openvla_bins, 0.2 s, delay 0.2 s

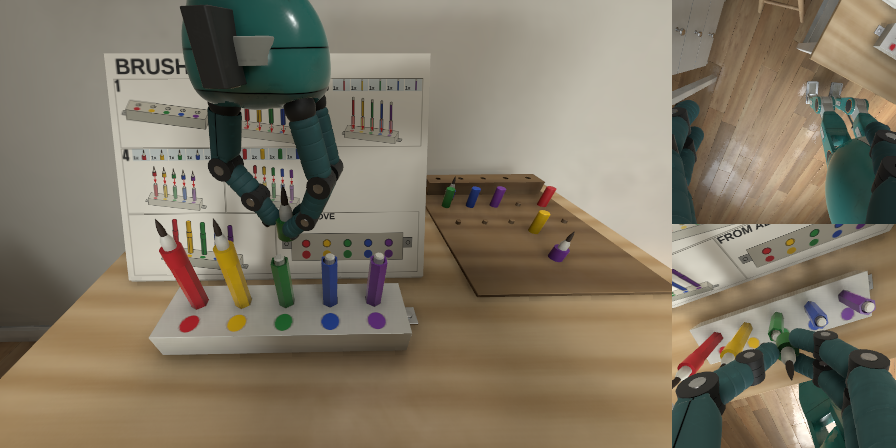R -47 -11 215, 1 81 59, 97 14 -20, 8, tips 0 -12 145, 12 12 147, -12 12 147. L -410 -86 -121, 0 80 60, 91 -25 33, 126, tips 0 75 145, 12 -74 147, -12 -74 147. Base. Head -24 37. Camera 278, 0 -80 -60

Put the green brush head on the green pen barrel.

127 128 129 128 128 128 0 128 128 128 128 128 128 128 128 128 128 128 128 128 128 128 255 128 128 128 128 128 128 128 128 128 128 128 128 128 128
